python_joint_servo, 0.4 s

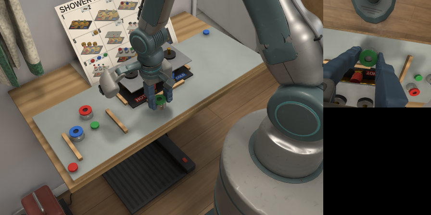R joints -17 31 129 0 20 22, 425 120 72, 0 0 -100, 10 99 0, 41. Torso joints 185. Camera -152 469 773, 57 -38 -73, -58 -81 -4
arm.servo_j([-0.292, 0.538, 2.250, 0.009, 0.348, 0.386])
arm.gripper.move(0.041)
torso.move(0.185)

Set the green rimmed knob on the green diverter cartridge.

arm.servo_j([-0.122, 0.502, 2.075, -0.008, 0.557, 0.782])
arm.gripper.move(0.030)
